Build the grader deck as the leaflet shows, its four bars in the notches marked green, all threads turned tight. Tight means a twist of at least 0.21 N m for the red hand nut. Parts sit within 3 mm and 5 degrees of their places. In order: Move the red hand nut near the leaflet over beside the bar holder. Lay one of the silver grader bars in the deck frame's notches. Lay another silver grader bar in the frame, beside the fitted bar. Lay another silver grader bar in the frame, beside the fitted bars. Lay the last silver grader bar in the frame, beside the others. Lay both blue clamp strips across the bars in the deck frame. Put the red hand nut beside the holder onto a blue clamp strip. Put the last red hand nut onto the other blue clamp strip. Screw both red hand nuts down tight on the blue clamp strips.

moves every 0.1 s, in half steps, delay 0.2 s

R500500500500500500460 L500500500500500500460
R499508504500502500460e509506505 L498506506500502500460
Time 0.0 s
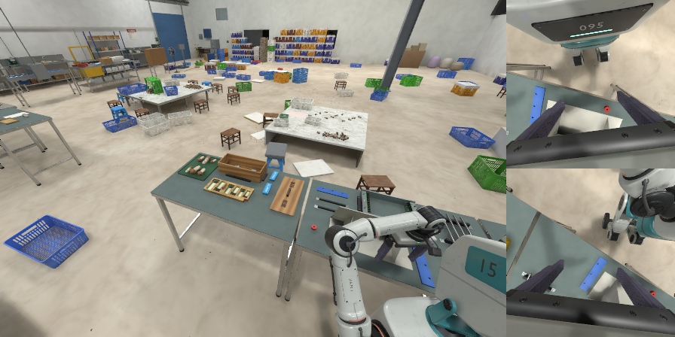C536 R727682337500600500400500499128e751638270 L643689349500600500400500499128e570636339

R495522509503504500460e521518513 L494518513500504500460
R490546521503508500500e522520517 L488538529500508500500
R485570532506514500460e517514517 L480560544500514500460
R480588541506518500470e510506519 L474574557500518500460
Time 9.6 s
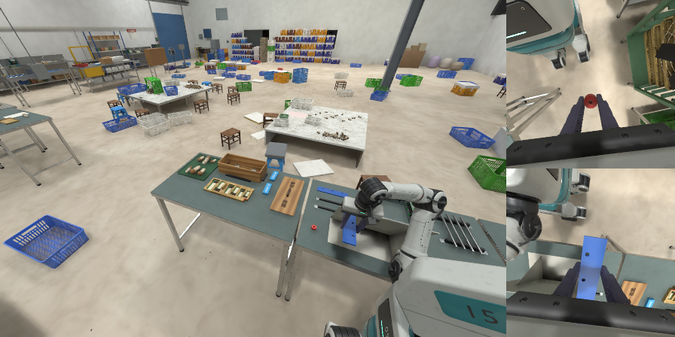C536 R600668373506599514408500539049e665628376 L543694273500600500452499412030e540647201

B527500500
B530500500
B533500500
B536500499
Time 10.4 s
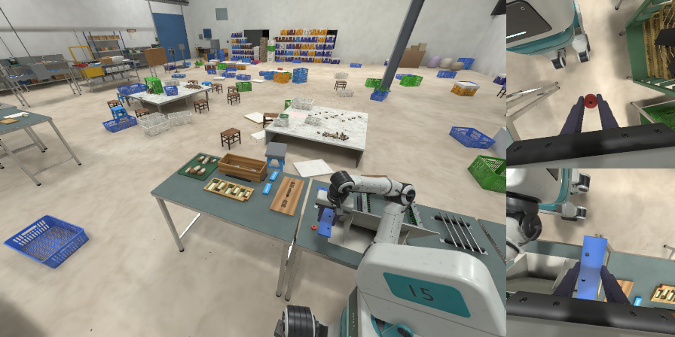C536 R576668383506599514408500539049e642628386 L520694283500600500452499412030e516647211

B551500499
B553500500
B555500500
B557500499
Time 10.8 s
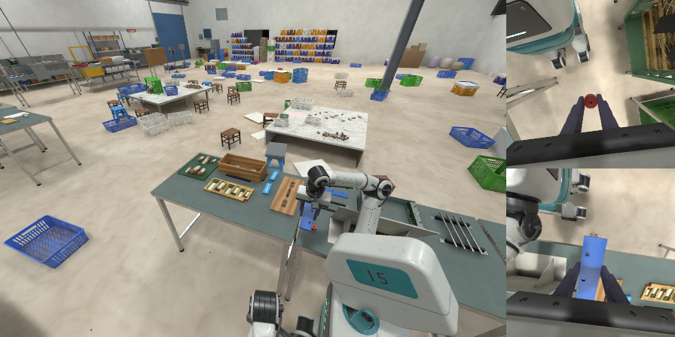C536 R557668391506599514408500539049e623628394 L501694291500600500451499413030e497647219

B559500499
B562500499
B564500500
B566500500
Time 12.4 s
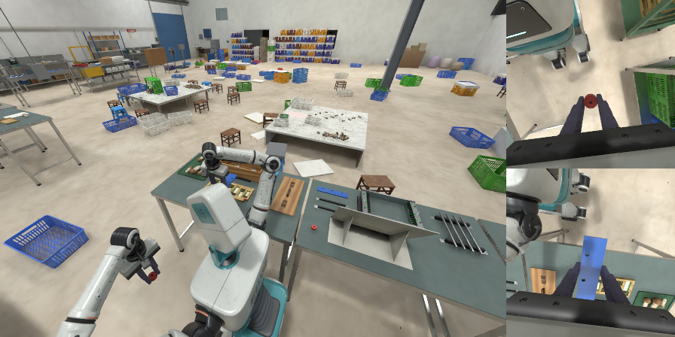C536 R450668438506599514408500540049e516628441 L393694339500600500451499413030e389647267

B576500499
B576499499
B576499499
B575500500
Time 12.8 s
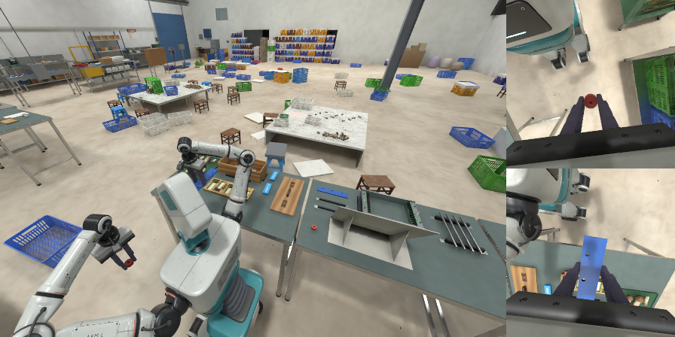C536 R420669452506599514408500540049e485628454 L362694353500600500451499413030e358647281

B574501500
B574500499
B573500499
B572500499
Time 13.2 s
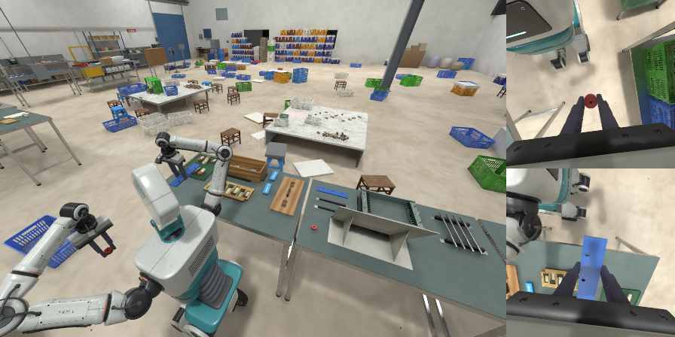C536 R390668465506599513409500540049e456628467 L332694366500600500450499413030e328647294

B570500499
B569500499
B567500499
B566500500
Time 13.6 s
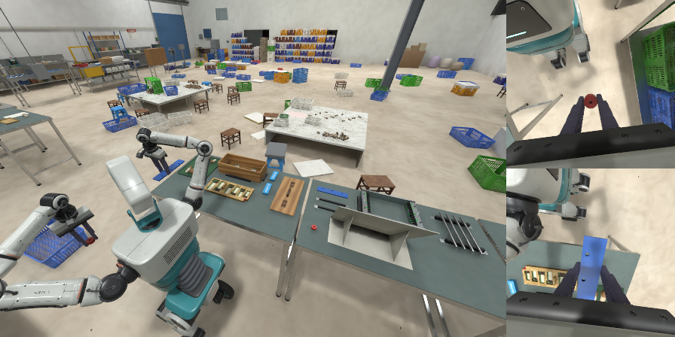C536 R362668478506599514409500541049e427628480 L304694379500600500450500413030e299647308

B564500500
B562500499
B560500499
B558500499
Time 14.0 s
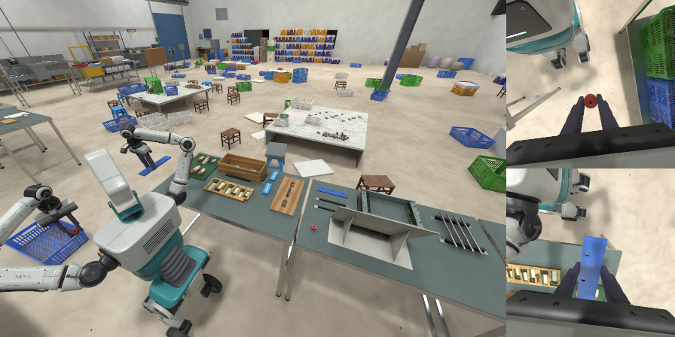C536 R335668490506599513409500541049e401628492 L277694391500600500450499413030e272647320

B555500500
B553500500
B550500500
B548500499
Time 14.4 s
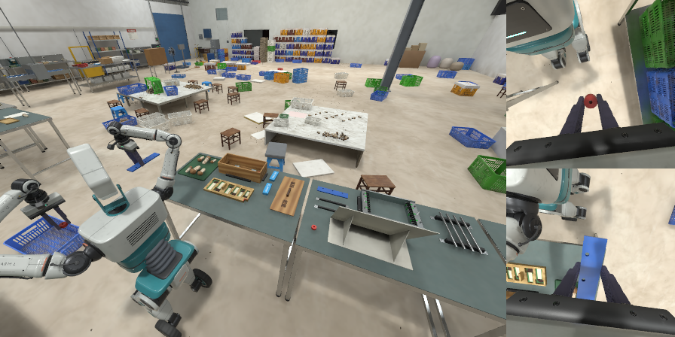C536 R312669501506599513409500541049e378628502 L254694402500600500450500413030e249647330

B545500499
B542500499
B539500500
B536500500
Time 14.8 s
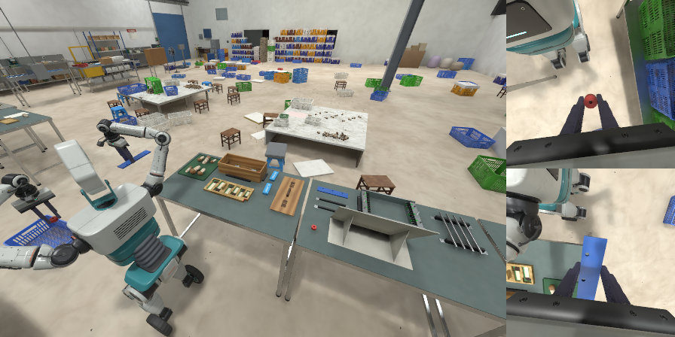C536 R296668508506599513409500541049e359628511 L237694410500600500450500414030e230647339

B533500500
B530500499
B527500499
B524500500
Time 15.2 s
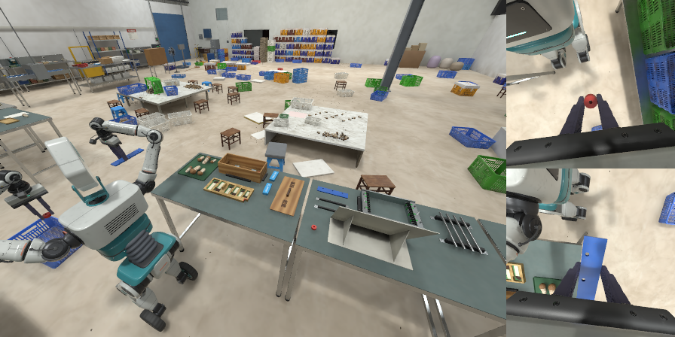C536 R279669516506599513409500541049e344628518 L220694418500600500450500414030e215647346

B521500500
B517500500
B513500500
B510500500
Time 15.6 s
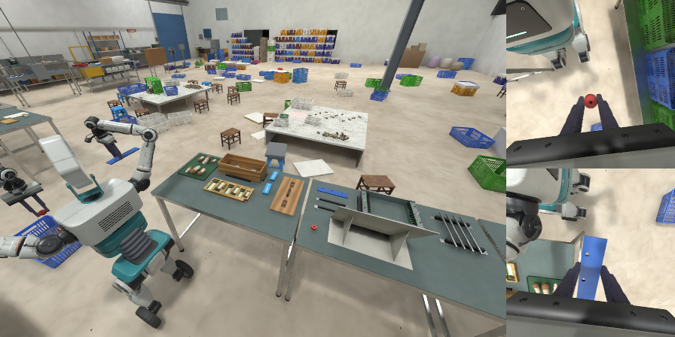C536 R269669520506599513409500541049e335628522 L210694422500600500450500414030e205647350

B507500500
hold
hold
hold
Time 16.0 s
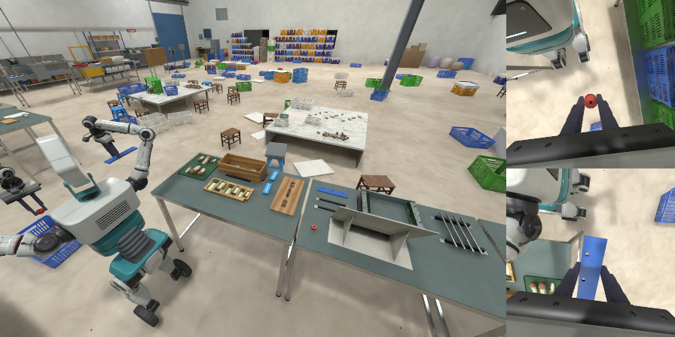C536 R265669522506599513409500541049e330628524 L206694424500600500450500414030e201647352

hold
hold
hold
B502500498
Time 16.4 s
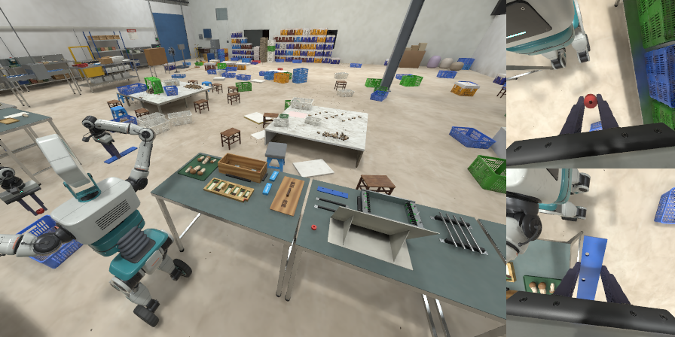C536 R265668522506599514409500541049e330628524 L206694424500600500450499414030e201647352

B506500495
B511500491
B516500487
B521500484
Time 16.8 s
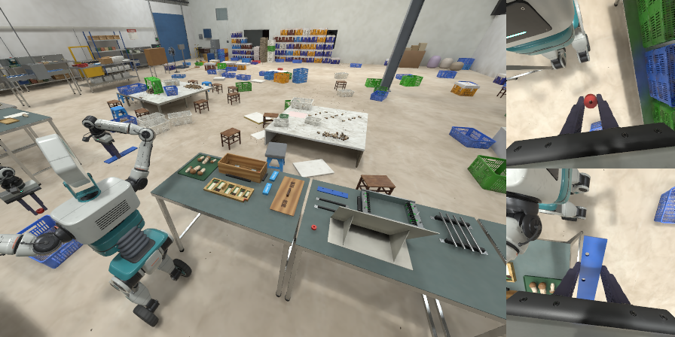C536 R265668523506599514409500542049e330628524 L205694425499600500449500414030e199647353

B525499481
B528499478
B532499474
B536499471
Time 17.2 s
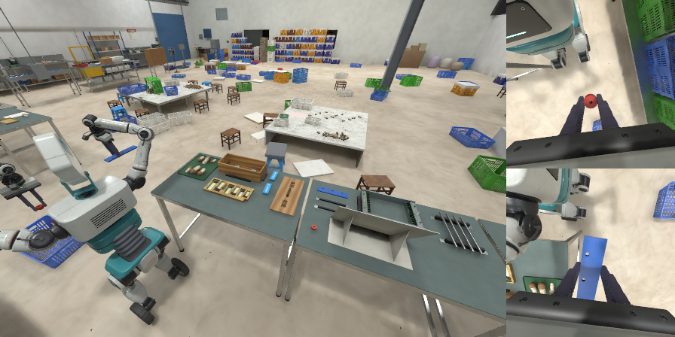C536 R262668528507599513411500546049e327628526 L198694433500600500445500416030e189647362

L499500502 B540499468
B543499465
R502500501 B547499462
B551498459
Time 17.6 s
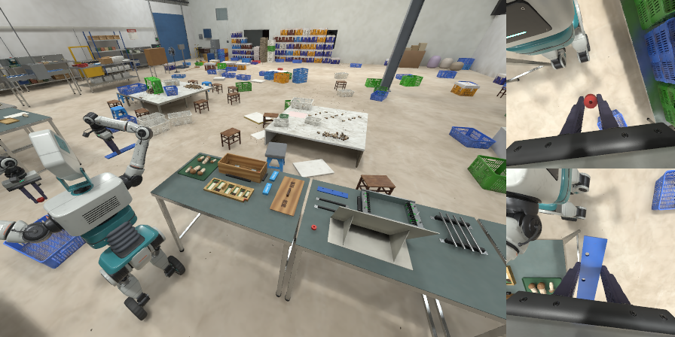C536 R257668538508599513416500554049e322628530 L185694449500600500438500422030e170647378

B554498457
B557497454
B559497452
B562497450
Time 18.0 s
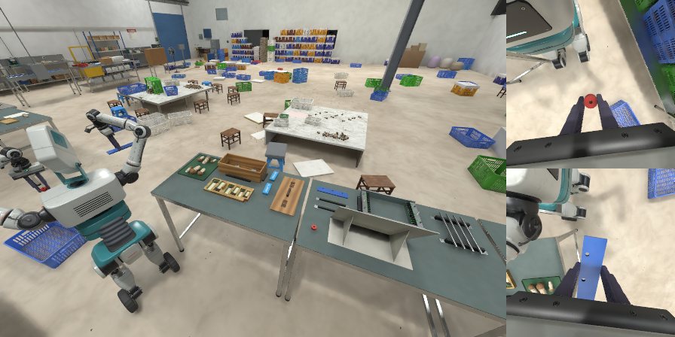C536 R252668552509599512423500564049e316629537 L170694473500600500429499430030e146647405

B564497448
B567497446
L502500501 B569497445
B570496444
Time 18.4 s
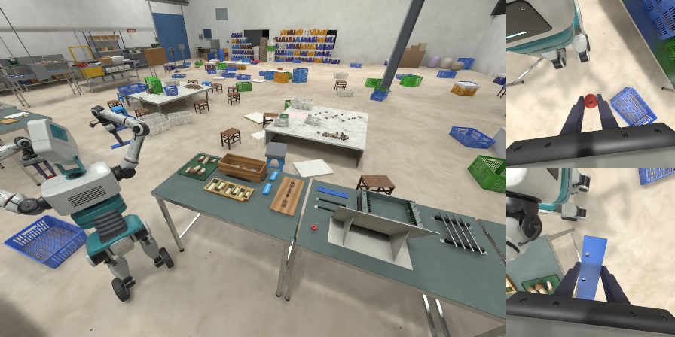C536 R249668570511599510433500575049e309629546 L155694504500600500419500441030e121647441

B572496442
B573496441
B574496440
B574496440
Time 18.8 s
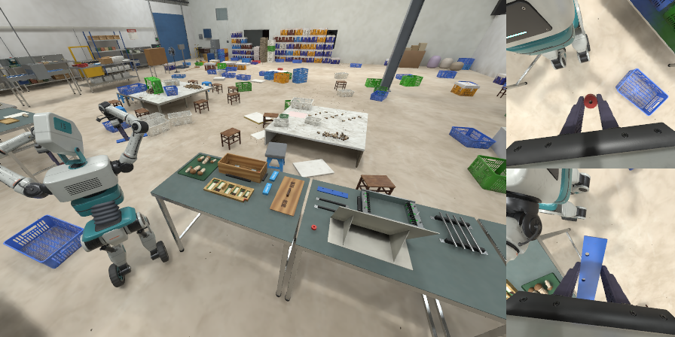C536 R248668591512599508447500585049e303629557 L144694542500600500410500456030e100647486

B575496440
B575496440
B575496439
B575496439
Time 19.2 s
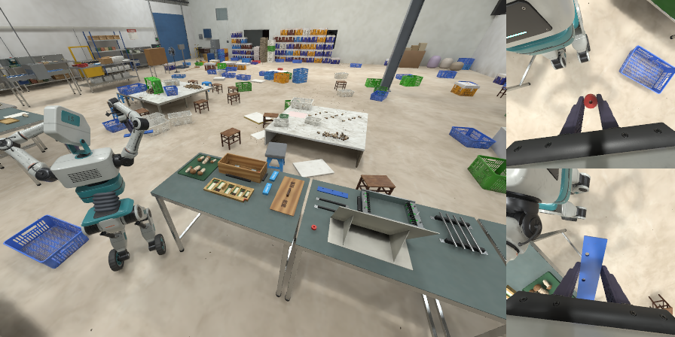C536 R251668614514599506463500593049e299629570 L140694584500600500404499473030e087647537

B575496440
B574496441
B572496442
B571496443
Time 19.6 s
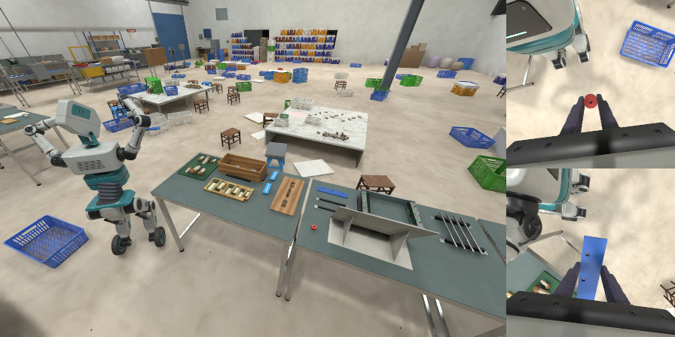C536 R258668635514599503481500598049e297629583 L144694627499600500400499491030e082647590

B569496444
B568496446
B566497447
B563497449
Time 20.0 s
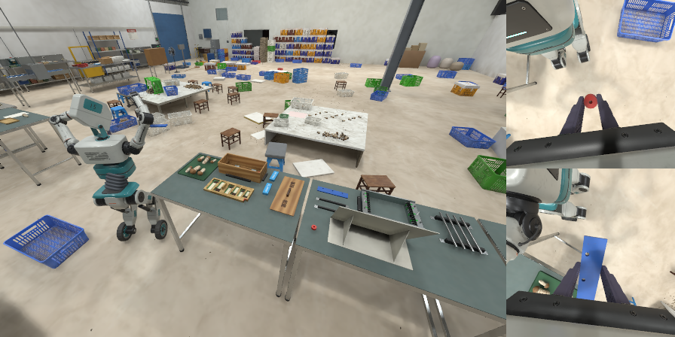C536 R269668654515599500498500600049e298629596 L155694666499600500400499509030e088647640

B560497451
B558498453
B555498456
B552498458
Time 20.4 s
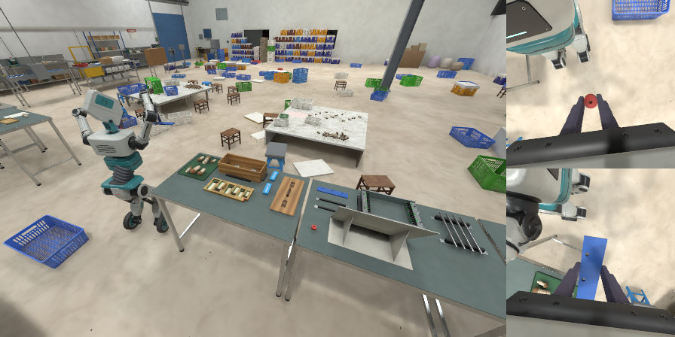C536 R279669668515599498512500599049e301629607 L168694695499600500403500522030e100647683

B549498461
B545499464
B542499467
R498498499 B538499469
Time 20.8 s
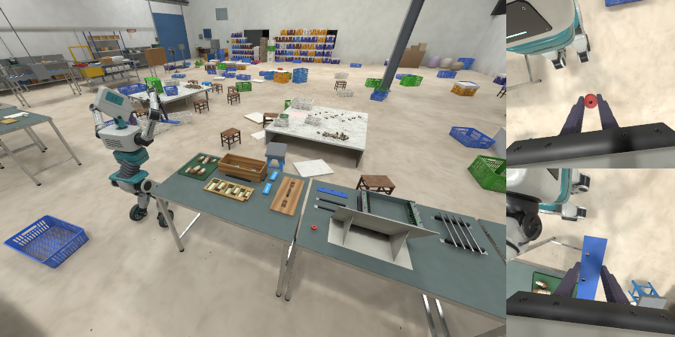C536 R292669680514599496527500596049e304629616 L186694723499600500407499536030e114647718

B534499472
B530499476
B526499479
B522500482
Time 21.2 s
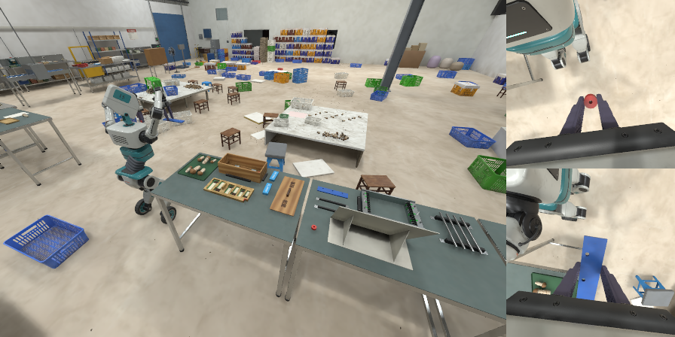C536 R302668688514599495536500593049e307629622 L200694740499600500411499545030e128647741

R500500500 L498500499 B517500486
B513500490
B509500493
hold
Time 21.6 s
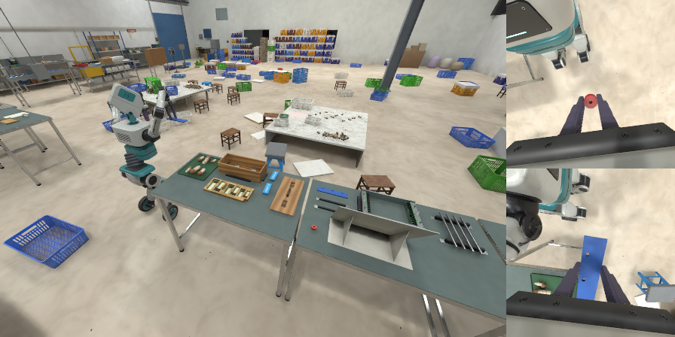C536 R307669691513599494541500591049e309629626 L209694750499600500413499550030e137647755

B502500498
B505500496
B511500491
B517500486
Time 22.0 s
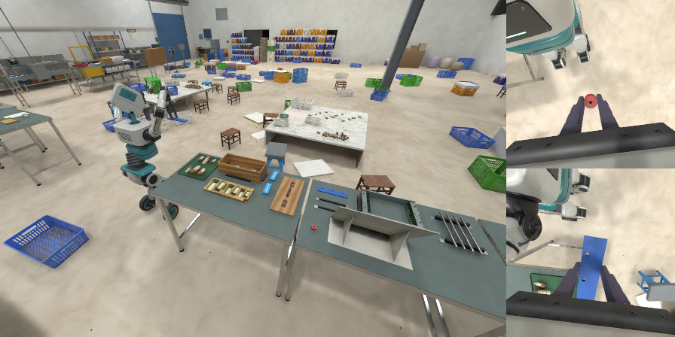C536 R309668692513599494542500591049e310628627 L211694752500600500414499551030e139647758

B522500482
B526499479
B531499475
L502500501 B536499470
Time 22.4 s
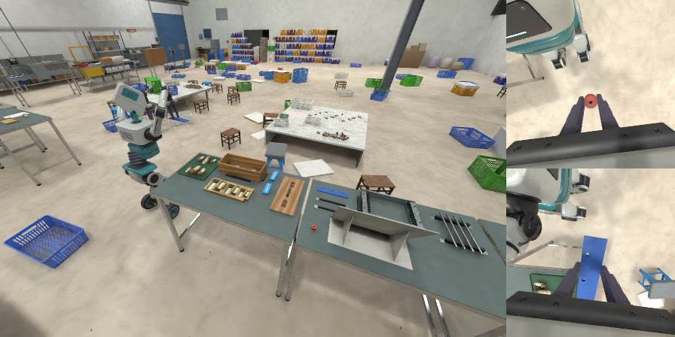C536 R313668694513599493546500589049e311628629 L217694758500600500416500554030e146647766

B541499466
R500500500 B545499463
B549498459
B553498456
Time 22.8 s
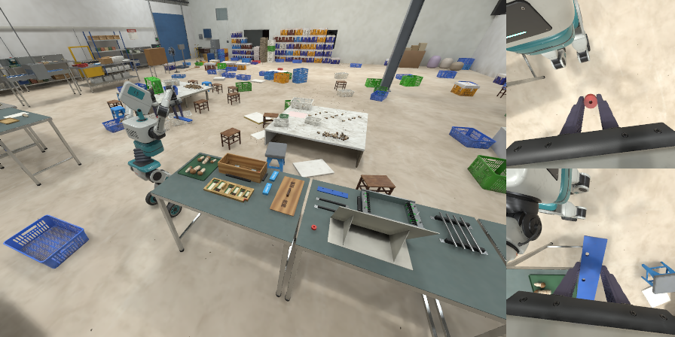C536 R322668699513599492553500585049e315629634 L233694770500600500421500562030e162647785

B556497453
B559497451
B563497448
B566497445
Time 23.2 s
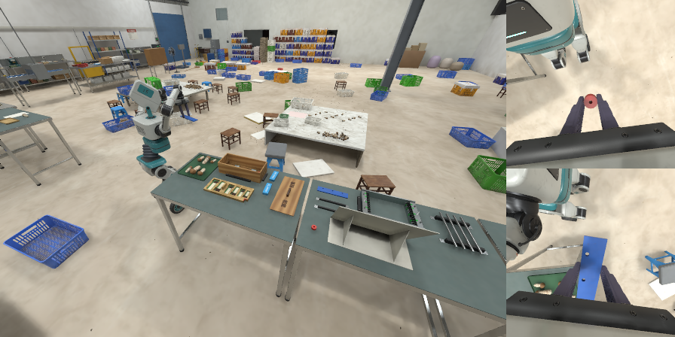C536 R337668703511599491564500577049e322629640 L258694786500600500430500571030e190647810

B568496443
R501500498 L501500498 B569496442
B571496441
B573496440
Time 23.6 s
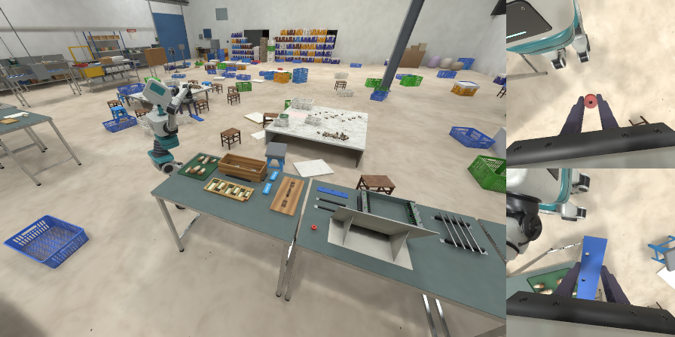C536 R356668707510599489576500565049e331629646 L292694801500600500443500582030e229647836

B574496439
B574496438
B574496438
B574496438
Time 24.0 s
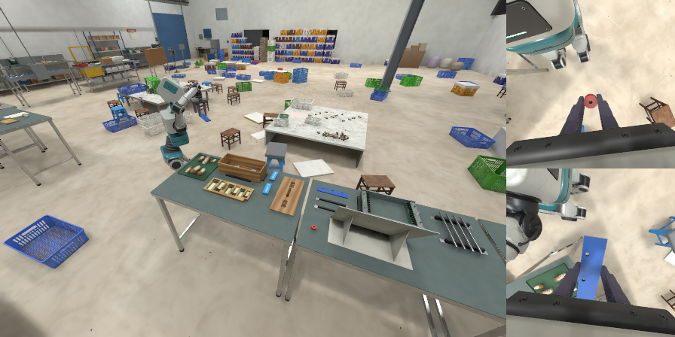C536 R378668706508599487586500551049e342629652 L332694811500600500459500591030e277647857

B574496439
B573496440
B571496441
B569496442
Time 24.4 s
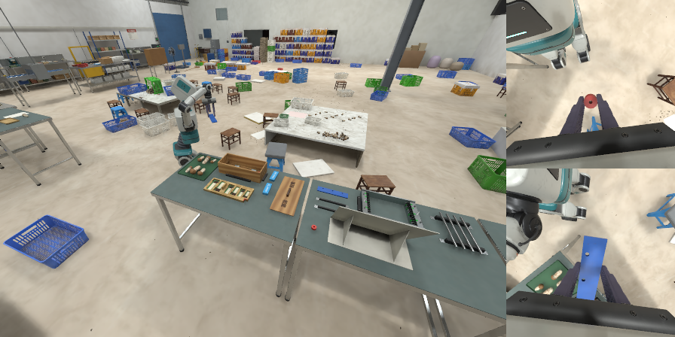C536 R397668703505599486593500536049e354629655 L369694814500600500474500597030e328647869

B567496444
B565497446
B563497448
B560497450
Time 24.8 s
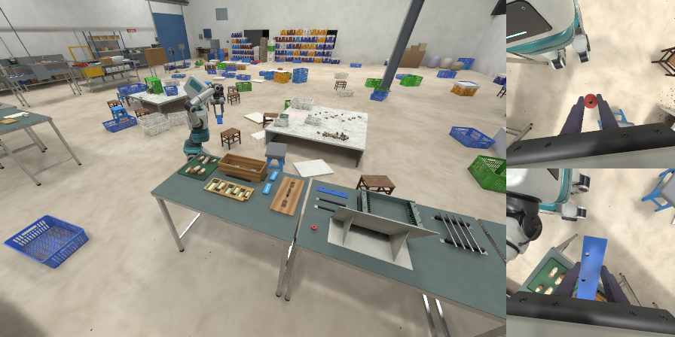C536 R417668695503599486598500518049e366629656 L409694809500600501492499600030e378647871

B556498453
B552498457
B548498460
B544498463
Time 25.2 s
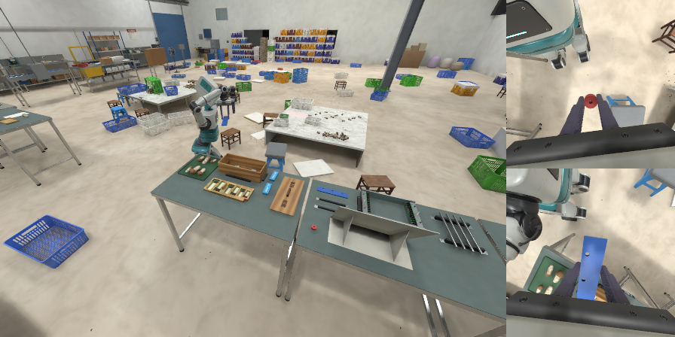C536 R435669685500599485600500501049e377629655 L447694798500600501509499600030e421647866

B540499467
B535500471
B530500475
R499498502 B525499479
